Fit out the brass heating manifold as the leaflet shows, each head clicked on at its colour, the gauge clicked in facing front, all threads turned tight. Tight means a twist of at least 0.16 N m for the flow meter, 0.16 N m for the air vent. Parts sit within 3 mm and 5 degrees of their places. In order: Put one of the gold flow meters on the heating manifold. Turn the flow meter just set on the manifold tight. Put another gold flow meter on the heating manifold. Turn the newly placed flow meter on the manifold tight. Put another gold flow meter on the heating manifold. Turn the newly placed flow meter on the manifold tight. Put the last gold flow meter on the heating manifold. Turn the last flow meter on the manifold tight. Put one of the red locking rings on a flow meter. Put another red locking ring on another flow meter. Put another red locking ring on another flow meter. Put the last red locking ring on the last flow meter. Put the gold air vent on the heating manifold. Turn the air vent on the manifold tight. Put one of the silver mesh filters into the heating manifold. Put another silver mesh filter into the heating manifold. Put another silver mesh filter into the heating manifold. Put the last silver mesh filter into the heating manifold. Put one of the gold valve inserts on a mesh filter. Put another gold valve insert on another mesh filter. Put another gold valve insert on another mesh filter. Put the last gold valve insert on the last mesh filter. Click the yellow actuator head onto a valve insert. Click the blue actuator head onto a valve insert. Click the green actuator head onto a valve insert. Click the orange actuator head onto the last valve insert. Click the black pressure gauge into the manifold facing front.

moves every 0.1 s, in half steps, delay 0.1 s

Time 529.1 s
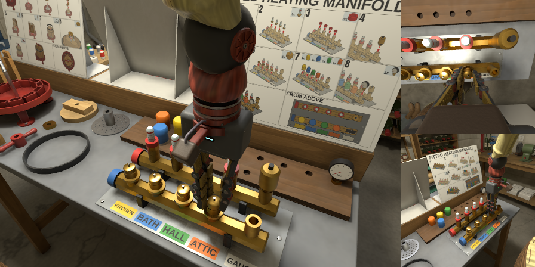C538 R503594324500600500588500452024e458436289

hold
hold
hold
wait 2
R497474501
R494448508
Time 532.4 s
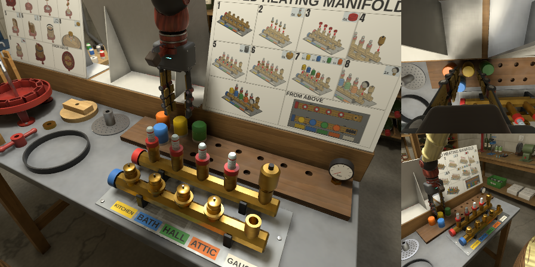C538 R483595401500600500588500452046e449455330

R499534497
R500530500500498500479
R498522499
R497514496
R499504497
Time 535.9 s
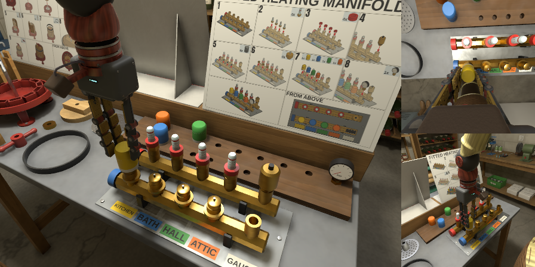C538 R459582347500600500588500452038e432427292

R501504498
R500508500
R500508500
R501508498
R499508497
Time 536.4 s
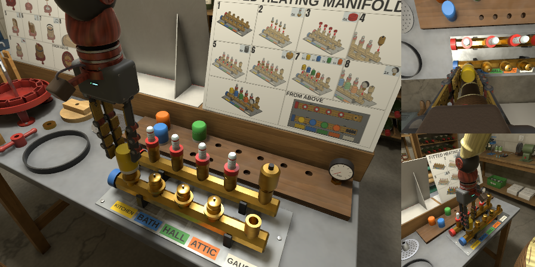C538 R459584347500600500588500452038e433428294

R499508497
R501508498
R501506498
hold
hold
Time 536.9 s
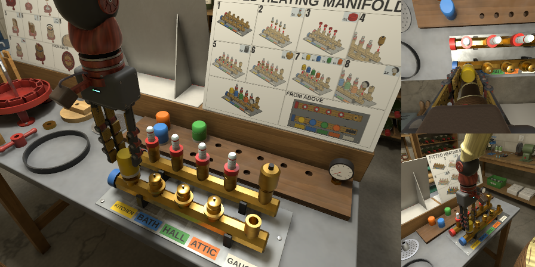C538 R459587347500600500588500452038e434429295

hold
R501502498
R501506498
R501510498
R501512498
R499512497
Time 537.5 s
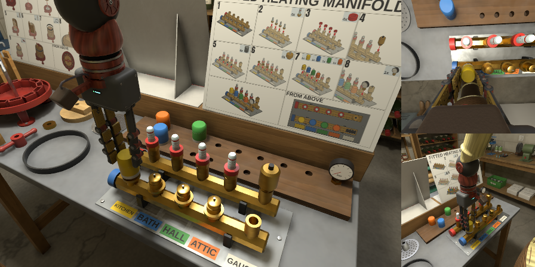C538 R459588347500600500588500452038e434430297

R499514497
R499518497
R499520497
hold
hold
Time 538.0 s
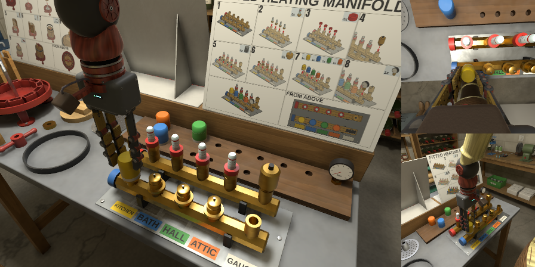C538 R459589347500600500588500452038e434431298

R499506497500500500500
R499498497
R499496497
R499494497
R499492497
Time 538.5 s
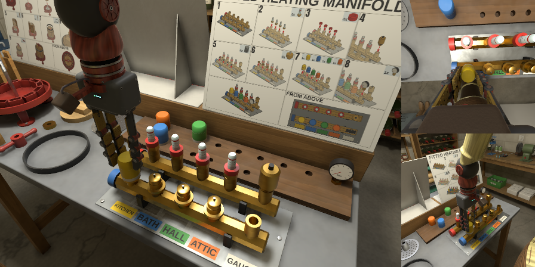C538 R459589347500600500588500452038e434430297

hold
hold
R499494497500500500510
R499494497500500500508
hold
hold
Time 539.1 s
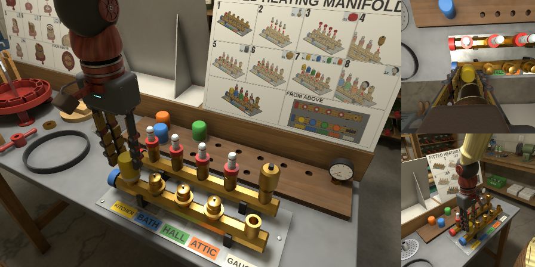C538 R459589347500600500588500452041e434430297

hold
hold
hold
hold
R500478500
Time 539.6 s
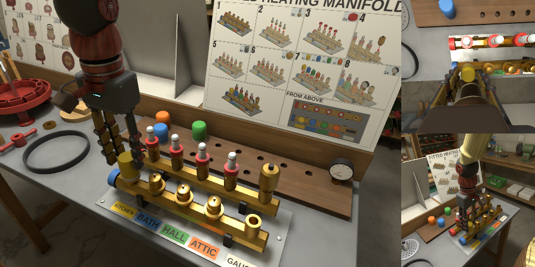C538 R459589347500600500588500452046e434430297

R500456504
R506440528
R512438553
R519452580
R523470594
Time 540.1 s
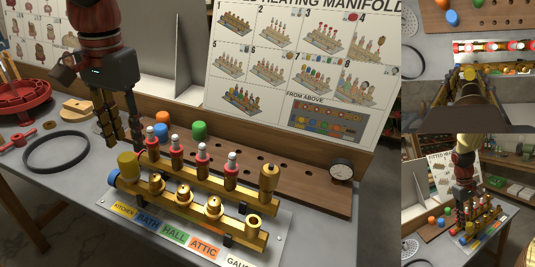C538 R461577355500600500588500452046e432427295

R523488598
R523500598
R522514596
R520530590
R519550580
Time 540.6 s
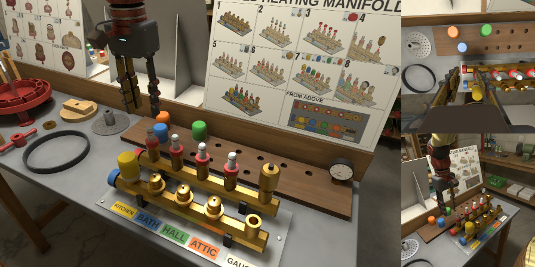C538 R467578380500600499588500452046e437436313

R515564565
R511564541
R505554518
R501534503
R499518497
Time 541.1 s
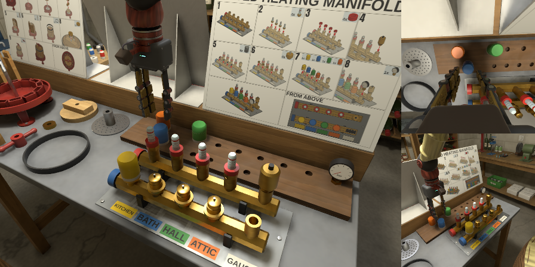C538 R470593393500600499588500452046e442447324

R501506498
hold
hold
hold
hold
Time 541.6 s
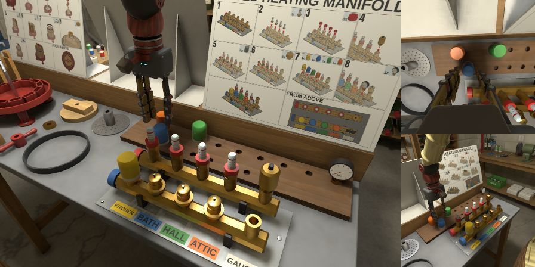C538 R470595393500600500588500452046e442448325

R499512497
R499526497
R499536497
R500530500500500500479
R499524497
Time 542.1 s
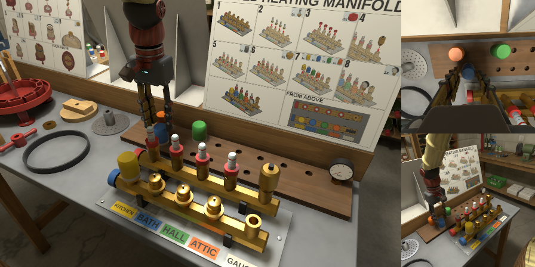C538 R470601393500600500588500452046e443452328

R499514497
hold
hold
hold
hold
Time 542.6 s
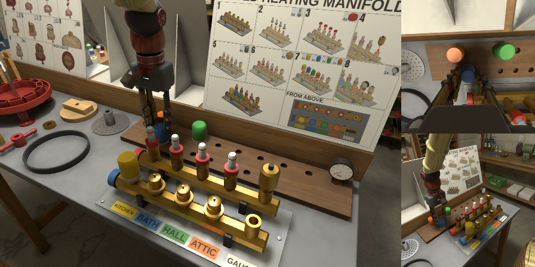C538 R470603393500600500588500452038e443454329

R499474497
R501446494
R502414487
R501398476500500500500
R502390465
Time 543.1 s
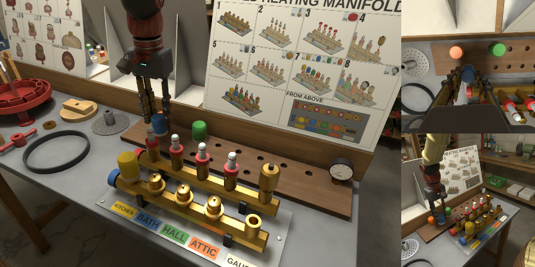C538 R470589391500600500588500452038e441444321

R503396453
R504410433
R506426416
R507448399
R509470391
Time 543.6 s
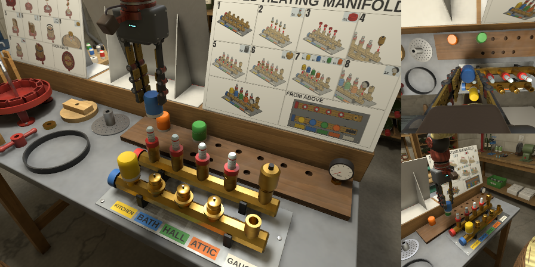C538 R471568373500600501588500452038e436428301

R508494388
R508512388
R508532393
R506548401
R507554423
